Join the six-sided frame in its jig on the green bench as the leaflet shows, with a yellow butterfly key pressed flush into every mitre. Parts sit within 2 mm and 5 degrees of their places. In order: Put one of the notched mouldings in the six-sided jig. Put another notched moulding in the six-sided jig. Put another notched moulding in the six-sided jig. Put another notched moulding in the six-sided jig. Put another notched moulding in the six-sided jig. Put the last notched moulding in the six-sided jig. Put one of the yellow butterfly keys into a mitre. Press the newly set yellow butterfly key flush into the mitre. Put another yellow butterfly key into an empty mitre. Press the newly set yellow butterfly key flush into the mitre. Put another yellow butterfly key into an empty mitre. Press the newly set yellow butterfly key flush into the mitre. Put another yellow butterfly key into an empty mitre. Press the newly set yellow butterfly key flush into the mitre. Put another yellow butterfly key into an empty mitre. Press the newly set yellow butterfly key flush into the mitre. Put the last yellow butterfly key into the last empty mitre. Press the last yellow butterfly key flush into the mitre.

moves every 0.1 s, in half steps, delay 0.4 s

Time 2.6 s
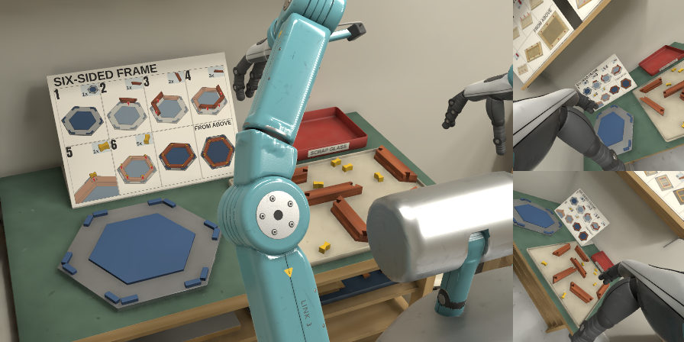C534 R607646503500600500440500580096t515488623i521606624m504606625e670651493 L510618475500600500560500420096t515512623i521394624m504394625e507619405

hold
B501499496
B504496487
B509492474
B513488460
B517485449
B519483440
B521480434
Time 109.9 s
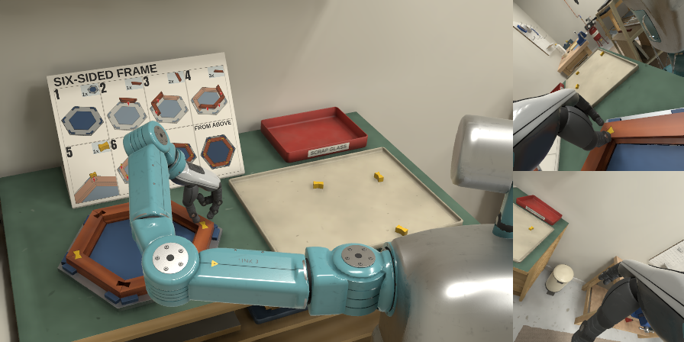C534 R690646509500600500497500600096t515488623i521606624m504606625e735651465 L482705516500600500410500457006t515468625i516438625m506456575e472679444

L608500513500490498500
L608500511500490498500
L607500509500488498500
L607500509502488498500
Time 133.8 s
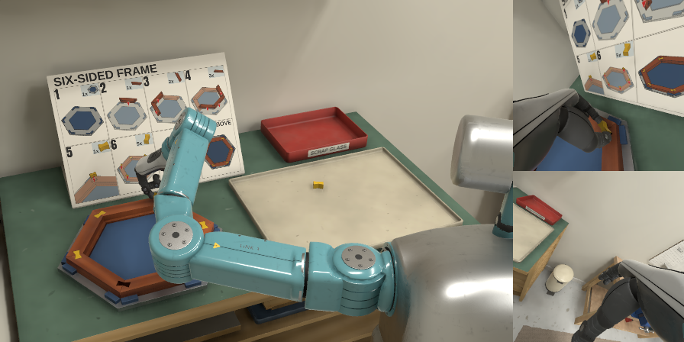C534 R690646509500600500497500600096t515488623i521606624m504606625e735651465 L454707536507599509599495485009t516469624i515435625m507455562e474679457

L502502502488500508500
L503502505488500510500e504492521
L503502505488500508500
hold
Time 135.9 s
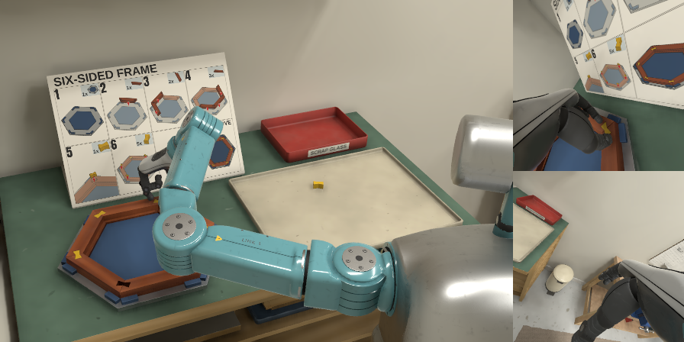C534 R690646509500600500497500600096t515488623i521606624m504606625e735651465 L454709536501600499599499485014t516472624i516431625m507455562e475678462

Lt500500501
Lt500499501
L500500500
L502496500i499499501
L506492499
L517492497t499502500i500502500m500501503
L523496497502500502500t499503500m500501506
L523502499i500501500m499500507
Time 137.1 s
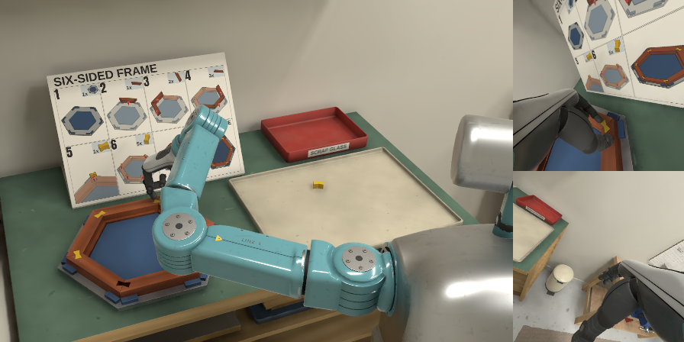C534 R690646509500600500497500600096t515488623i521606624m504606625e735651465 L457707536500600500599500485016t516474624i515431625m507456565e475678461

hold
Lm500500502
Lm500500502
Lt499500500m500500502
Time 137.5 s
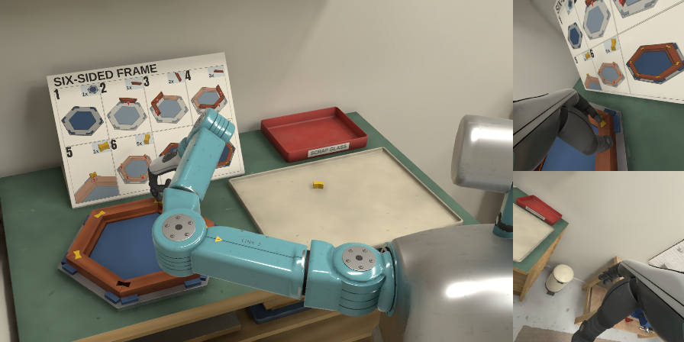C534 R690646509500600500497500600096t515488623i521606624m504606625e735651465 L460709536499600500599501485018t516476624i515430625m506456570e475678461

L500504500t499502500i501500500
L500496500
L509486504
L525474509500498500500
L548474514i499500500
L569484521500496500500
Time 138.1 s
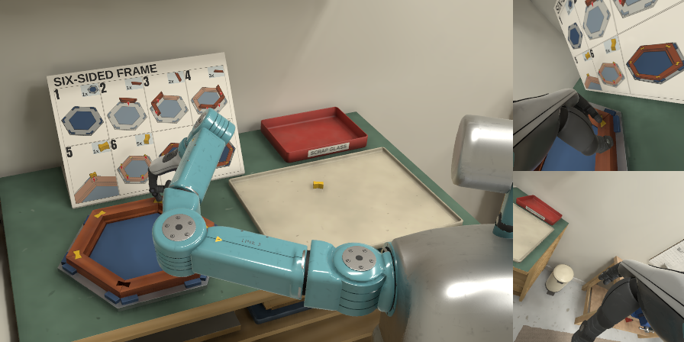C534 R690646509500600500497500600096t515488623i521606624m504606625e735651465 L460709536499600500599501485018t515477624i515430625m506457574e475678461

L586492529500496498500e518484549
L599498534500496498500e525468556
L603498532500496500500e529456555
L604500531500496500500e535452557
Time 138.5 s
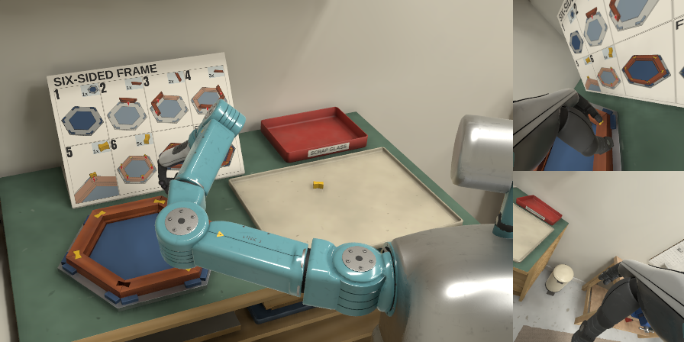C534 R690646509500600500497500600096t515488623i521606624m504606625e735651465 L467704538500600500599500486019t515478624i515430625m506457574e476677465

L604500531500496500500e542452560
L603500532500496500500e550454562
L603500532498496500500e556460563
Re500500502 L603500532498496498500e565454559
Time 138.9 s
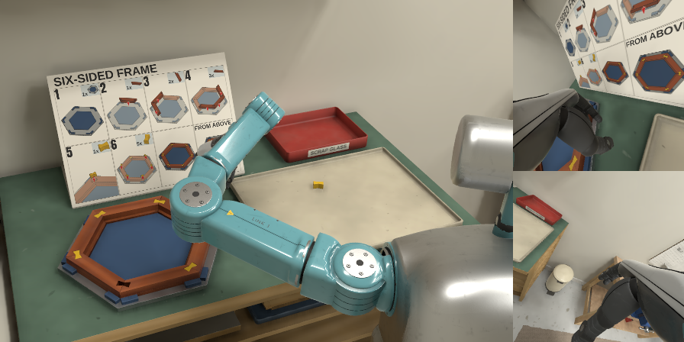C534 R690646509500600500497500600096t515488623i521606624m504606625e735651465 L490704545500600501599500490020t515478624i515429625m506457574e482669479

L603502532500496498500e572452554
L603504532500496498500e583446551
L602510530500496500500e592448546
L596516529500496500500e593460543
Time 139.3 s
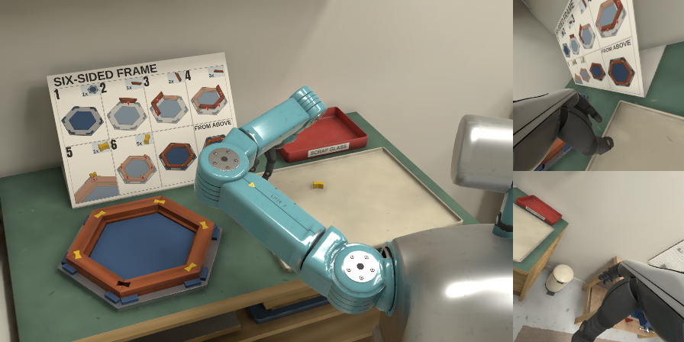C534 R690646509500600500497500600096t515488623i521606624m504606625e735651465 L509704551499600500600501492020t515478624i515429625m506457574e491662489

L584520526e580480536
L569522521500498498500
L552522515500498498500
L534516511
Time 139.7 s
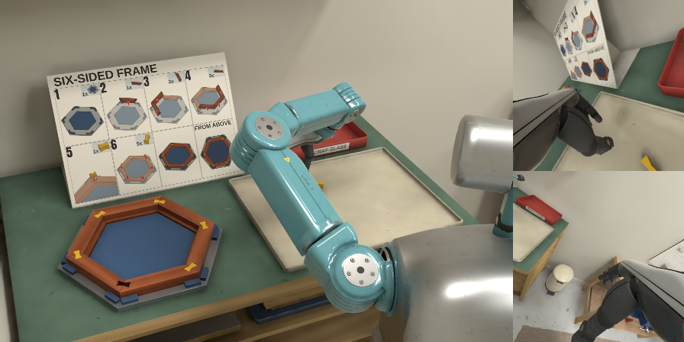C534 R690646509500600500497500600096t515488623i521606624m504606625e735651466 L531705558499600500600501496020t515478624i515429625m506457574e508651500

L517508506
L506504501
hold
hold
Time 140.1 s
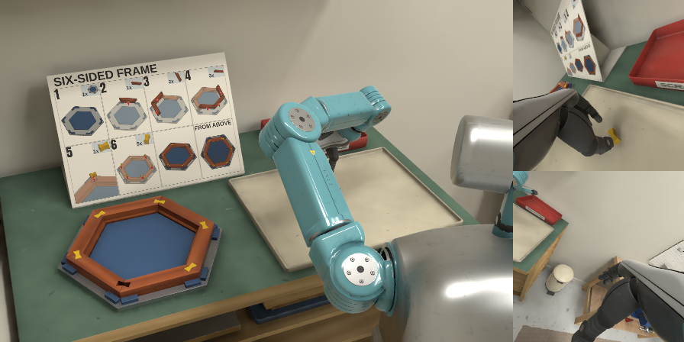C534 R690646509500600500497500600096t515488623i521606624m504606625e735651466 L545710562500600500600500497020t515478624i515429625m506457574e522650507

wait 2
L500506500
L500514500
L500518500
L500518500t500497500i500503500
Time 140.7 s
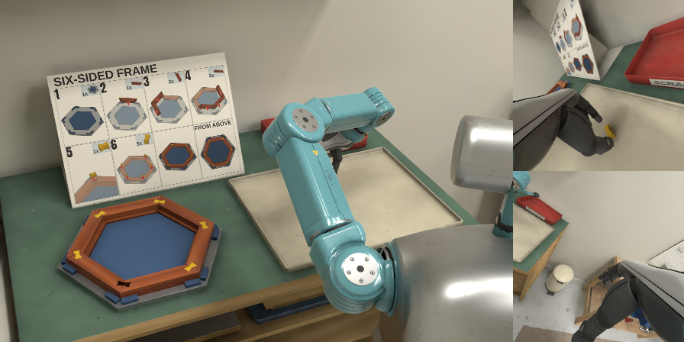C534 R690646509500600500497500600096t515488623i521606624m504606625e735651466 L546711563500600500600500497020t515478624i515429625m506457574e524651508

L500514500t500495500i500505500
L500510502t500495500i500505500
Lt500495500i500505500
Lt500496500i500505500
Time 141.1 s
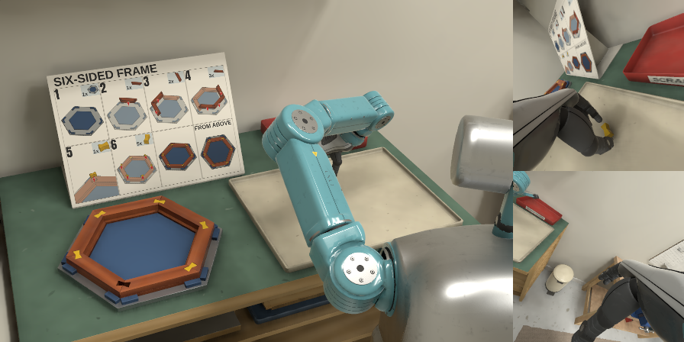C534 R690646509500600500497500600096t515488623i521606624m504606625e735651466 L546713563500600500600500497019t515478624i515429625m506457574e524652509

Lt500496500i500505500
Lt500498499i500503499
Lt500493498i501507498m500500498
Lt501489496i502511496m500500497
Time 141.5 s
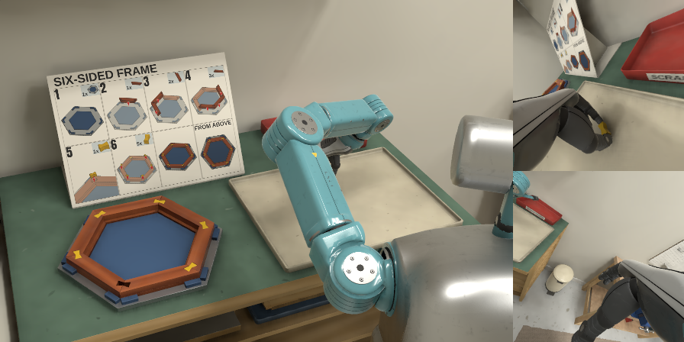C534 R690646509500600500497500600096t515488623i521606624m504606625e735651466 L546715563500600500600500497011t515472624i515435626m506457574e524653509

Lt501488497m500500497
L498496498t501488497i502512497m500500497
L495486497m500500497
L482474496m500500497
L461464490m500500497
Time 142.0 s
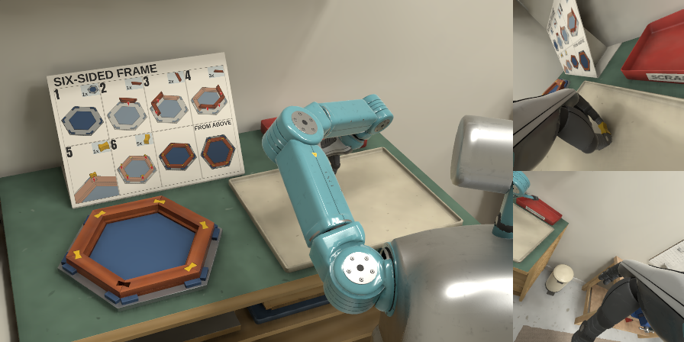C534 R690646509500600500497500600096t515488623i521606624m504606625e735651466 L546715563500600500600500497009t515471624i515437625m506456572e524653509

L436460482502502502500
L412462473m500500497e430478452
L399472466502502500500e422484444
L396486461502502500500m500500497e417498439
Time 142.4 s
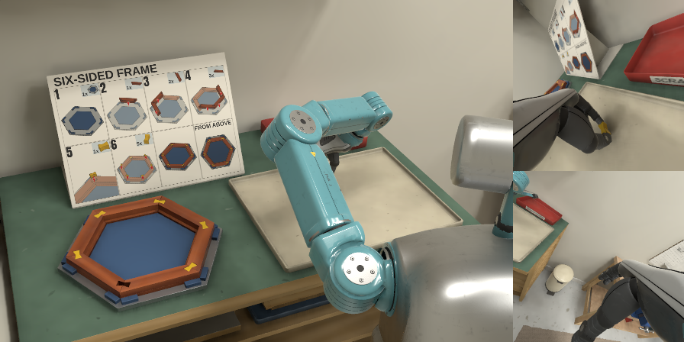C534 R690646509500600500497500600096t515488623i521606624m504606625e735651466 L544712562500600500600500497009t515471624i516437626m506456569e523652508

L397498457502502502500e418506433
L398500453502502502500
L403500448502502500500m500499499
L405500445502502500500
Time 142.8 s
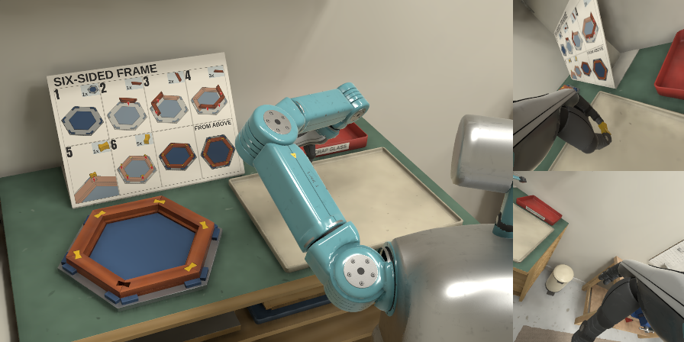C534 R690646509500600500497500600096t515488623i521606624m504606625e735651466 L528704557500600502600501496009t515471624i516437626m507456565e509647499

L410500444502502502500
L413500440502502502500e438556419
L416500435502502502500e442570416
L417502431502502502500e451582416
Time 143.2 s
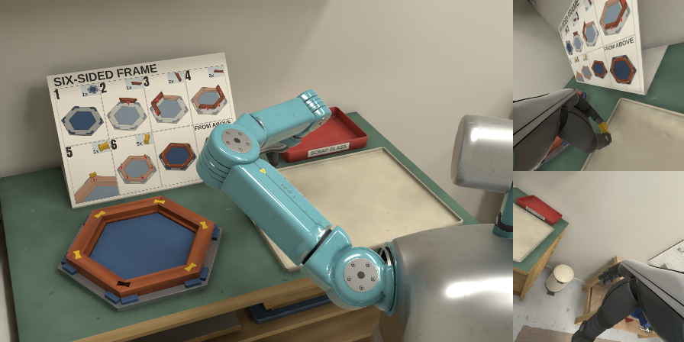C534 R690646509500600500497500600096t515488623i521606624m504606625e735651466 L506704547499600503600501494009t515471624i516437626m507456563e492651484

L421500428502502502500
L424500424502502502500
L432500426502502500500
Re500502500 L441502432502502500500e494556425
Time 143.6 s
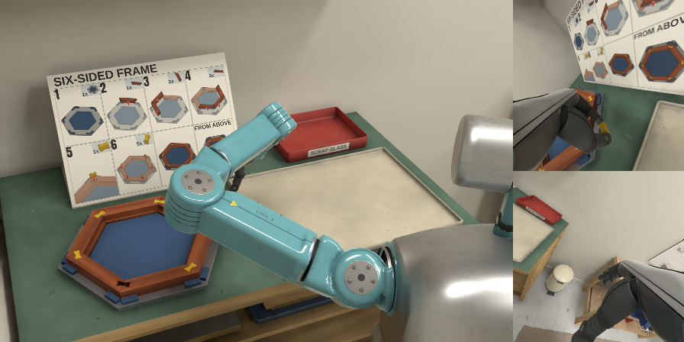C534 R690646509500600500497500600096t515488623i521606624m504606625e735651466 L487704535498600505600502492009t515471624i516437626m507455563e478662466

L448502436e499542430
L445500425500502502500e503538419
L443498414502502502500e511538410
L443500406502502502500e519530400
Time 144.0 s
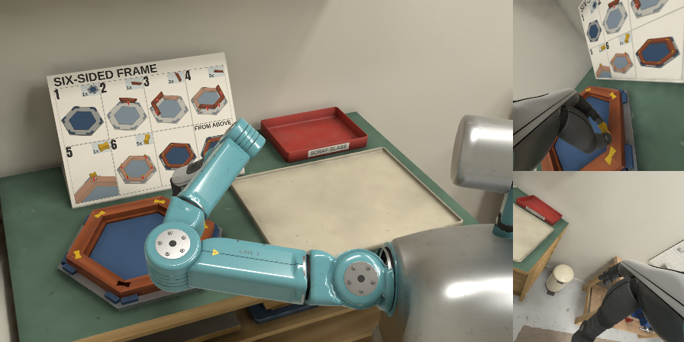C534 R690646509500600500497500600096t515488623i521606624m504606625e735651466 L472704519498600507600503491009t515471624i516437626m507455563e473679448

Re501498494 L445500402502502500500e529516392
L450502401502502500500e538502388
L455504404e546488391
L465504417502502502500e546492410
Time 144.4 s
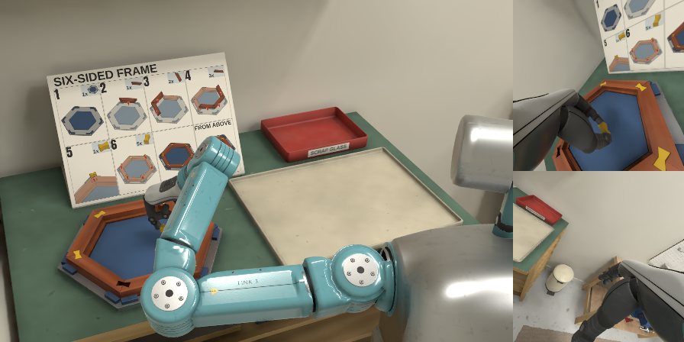C534 R690646509500600500497500600096t515488623i521606624m504606625e735651466 L460704503497600508599504489009t515471624i516437626m507455563e474688431

L472506431
L482508451502500500500
L488508471
L495504487
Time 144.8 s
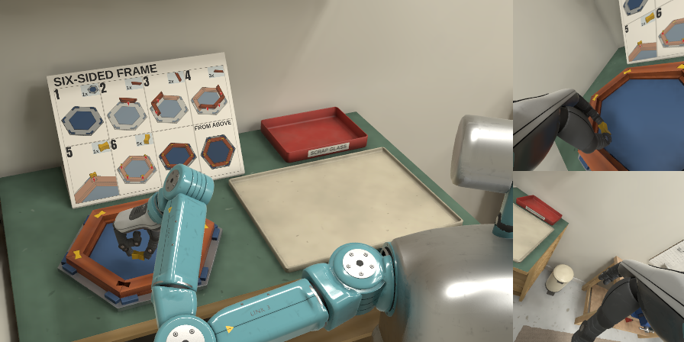C534 R690646509500600500497500600096t515488623i521606624m504606625e735651465 L449705483497599510599504487009t515471624i516437626m507455563e481688408

hold
Lt502488497
hold
hold
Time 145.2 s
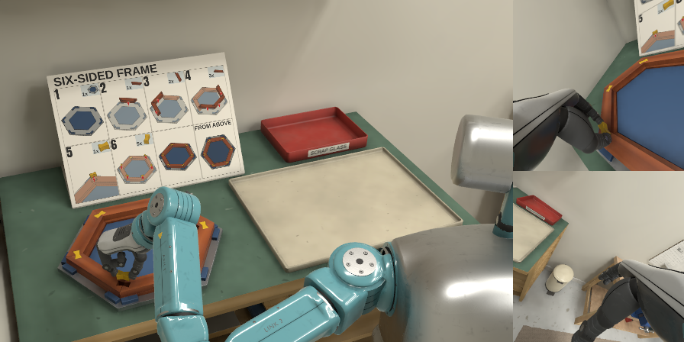C534 R690646509500600500497500600096t515488623i521606624m504606625e735651465 L445706471496599511599505487009t515471624i516437626m507455563e488690398

hold
hold
L500506500
L502510500500496500500
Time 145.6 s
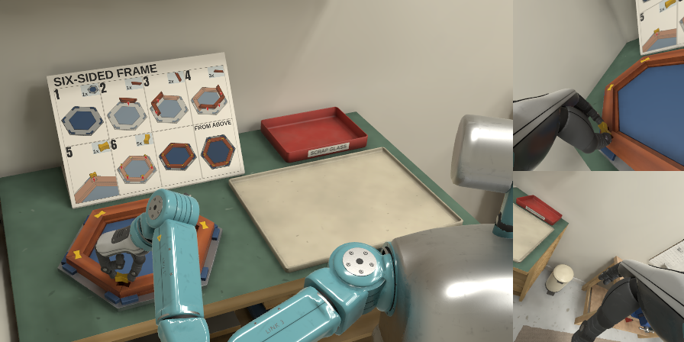C534 R690646509500600500497500600096t515488623i521606624m504606625e735651465 L445706471496599511599505487009t516471624i516437626m507455563e488690398

L502510500
L500506498
L501504496
L503502495
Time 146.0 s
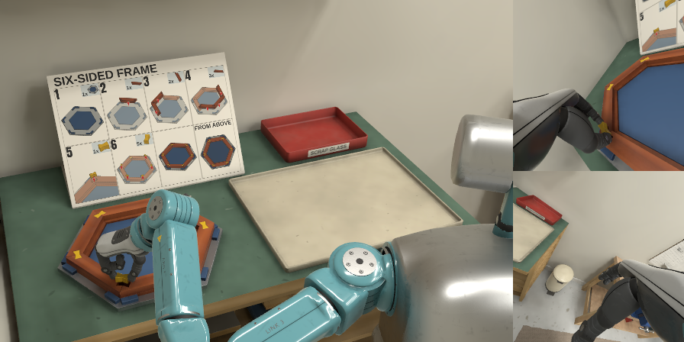C534 R690646509500600500497500600096t515488623i521606624m504606625e735651465 L445707471496599511599505487009t516471624i516437626m507455563e488690397

L502502498492500498500
L499502504485500495500
L499502506485500495500
L499502506489500496500
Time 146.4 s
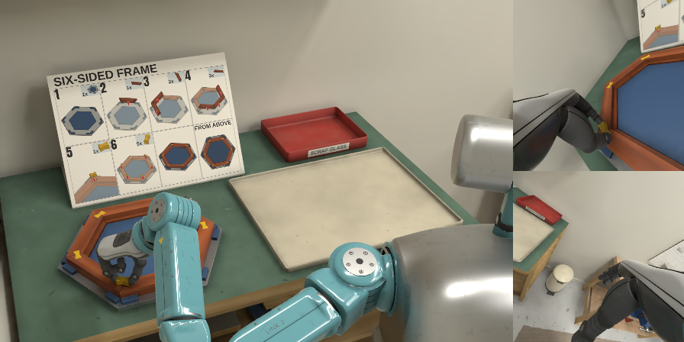C534 R690646509500600500497500600096t515488623i521606624m504606625e735651465 L445708470496599511599505489009t516471624i516437626m507455563e489690397

L500502502492500498500
hold
hold
hold
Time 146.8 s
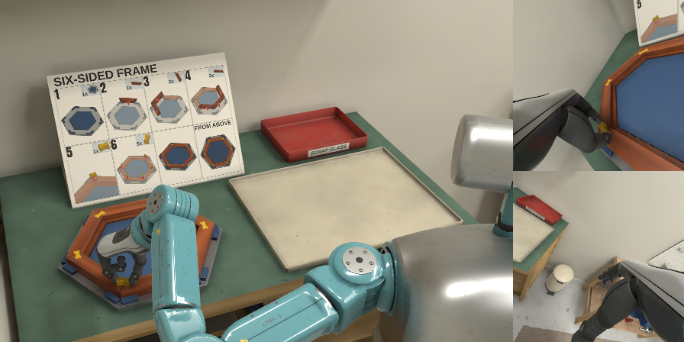C534 R690646509500600500497500600096t515488623i521606624m504606625e735651465 L445708471499600501599501489009t516470624i516437626m507455563e486687400

Lt501495499i501506498
Lt500501500i500501500
Li500499500
Lt500501500i500498500
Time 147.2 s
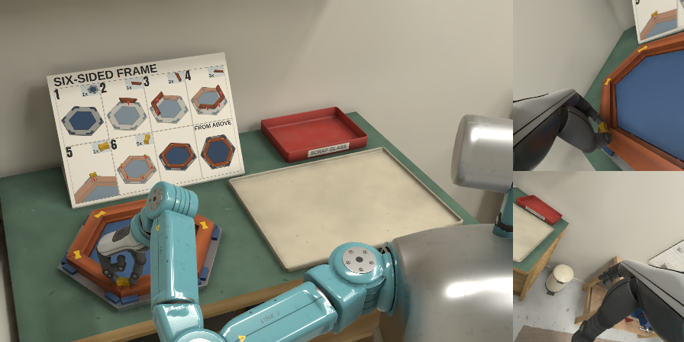C534 R690646509500600500497500600096t515488623i521606624m504606625e735651465 L445709471499600499599501489009t516470624i516437626m507455563e486686401

Lt500502500i500498500
Lt500503500i500497500
Lt500505500i500494500m500501504
Li500494500m500502507
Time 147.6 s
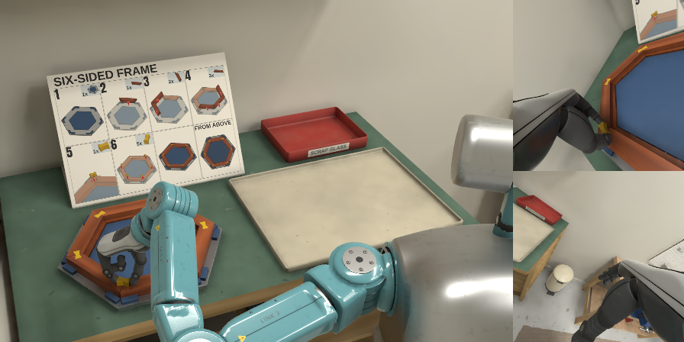C534 R690646509500600500497500600096t515488623i521606624m504606625e735651465 L445709471499600499599501489012t516472624i516435626m507455563e486686401

Lt500502500i500495500m500502507
Lm500500506
Li499498499m500499505
hold
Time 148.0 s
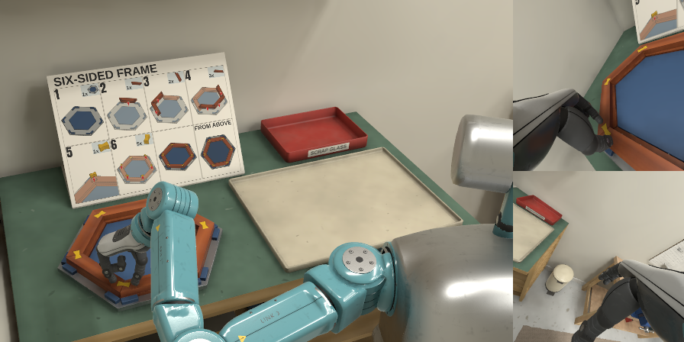C534 R690646509500600500497500600096t515488623i521606624m504606625e735651465 L445709471499600499599501489017t515476624i516431626m507456565e486686401

Lt500501500i500501500
Li500502500
hold
Li500502500
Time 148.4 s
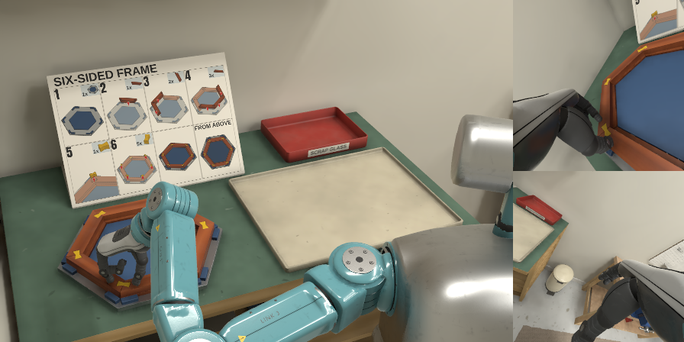C534 R690646509500600500497500600096t515488623i521606624m504606625e735651465 L445709471499600500599501489020t515477624i515427625m507457574e486686401

L502496500
L506492499
L517494497t500499500
L525498497500500498500e507488487
L523502497e510484484
L519508498e507496487
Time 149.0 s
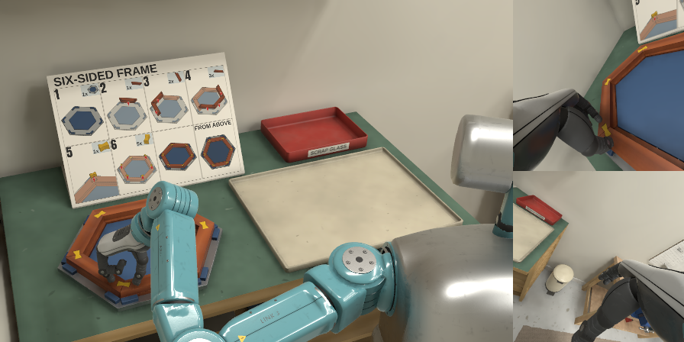C534 R690646509500600500497500600096t515488623i521606624m504606625e735651465 L445708471499600500599501489019t515477624i515430625m507456574e486686401

L511510498e503502495
L502510498
L500508500
hold
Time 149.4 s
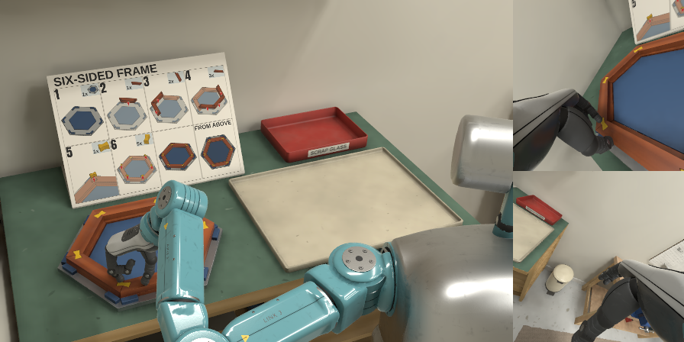C534 R690646509500600500497500600096t515488623i521606624m504606625e735651465 L450708470500600500599500488018t515477624i515430625m507456574e487684399

L498508500
hold
hold
L500496500500502500500t499508501i500493501
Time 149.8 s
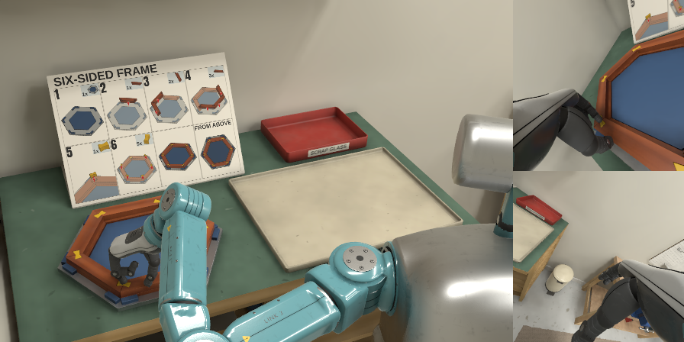C534 R690646509500600500497500600096t515488623i521606624m504606625e735651465 L451709470500600500599500489018t515476624i515430625m507456574e487684398

L500482500500504500500t499515500i500485500
L498458500500510500500t500519500i500480500e500478500
L500438500500518500500i500487500e500470502
L500424500500526500500t500507500i500494500e497478503
L500420500500532500500t500502500e500474500
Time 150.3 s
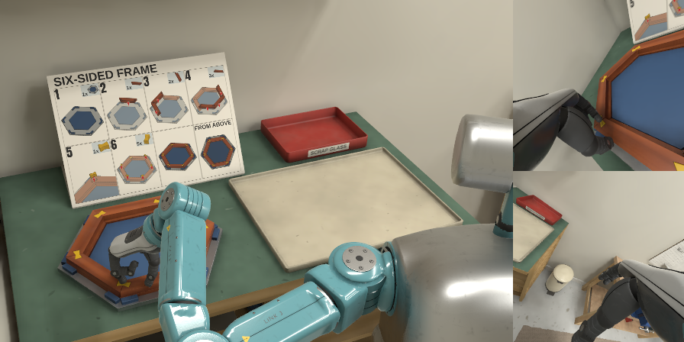C534 R690646509500600500497500600096t515488623i521606624m504606625e735651465 L451708470500600500599500488024t515480625i515426626m507456574e487684399

L500424500500532500500e502466498
L500432500500528500500
L500448500500520500500
L500466500500512500500e499484506
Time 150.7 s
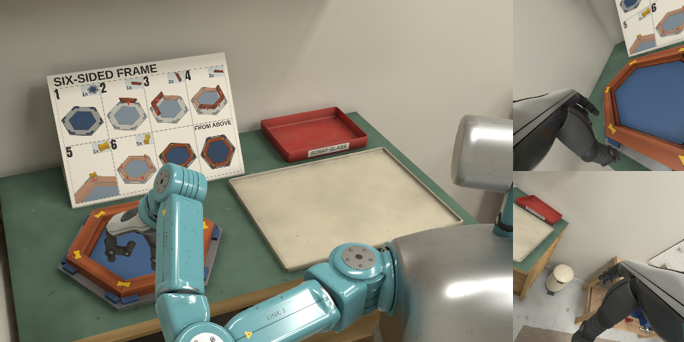C534 R690646509500600500497500600096t515488623i521606624m504606625e735651465 L451695470500600500596500473048t515496624i515410626m507456574e487680399

L500482500500506500500e502486500
hold
hold
hold
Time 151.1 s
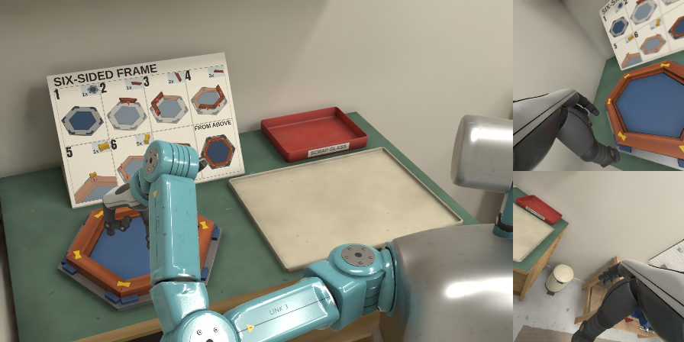C534 R690646509500600500497500600096t515488623i521606624m504606625e735651465 L451681470500600500590500455048t515496624i515410626m507456574e486674400

hold
hold
hold
hold
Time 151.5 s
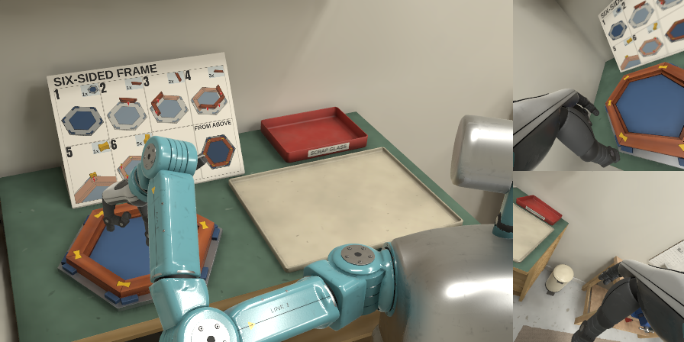C534 R690646509500600500497500600096t515488623i521606624m504606625e735651465 L451680470500600500589500455048t515496624i515410626m507456574e487673400

hold
hold
hold
hold
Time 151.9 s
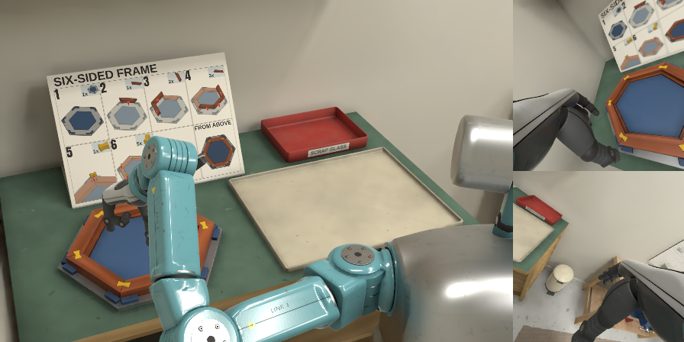C534 R690646509500600500497500600096t515488623i521606624m504606625e735651465 L451680470500600500589500455048t515496624i515410626m507456574e487673400

hold
hold
hold
hold
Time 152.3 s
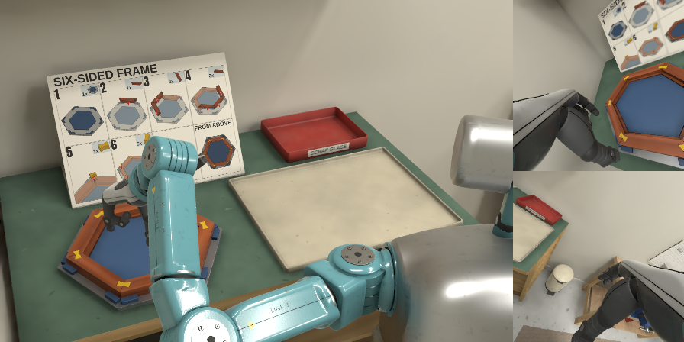C534 R690646509500600500497500600096t515488623i521606624m504606625e735651465 L451680470500600500589500455048t515496624i515410626m507456574e487673400

done
